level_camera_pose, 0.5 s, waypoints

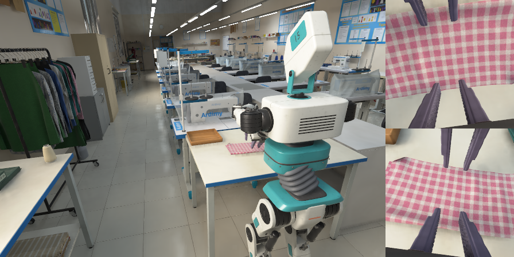R 417 695 1345, -5 82 57, 100 0 9, 37. L 405 693 1476, -1 100 10, -100 0 -9, 37. Base. Camera 743, -2 37 93, 100 5 0
R604674586495582557600500509037 L601673619499600510400500491037 B500500500

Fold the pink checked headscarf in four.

R604680586495582557600500509037 L601680618499600510400500491037
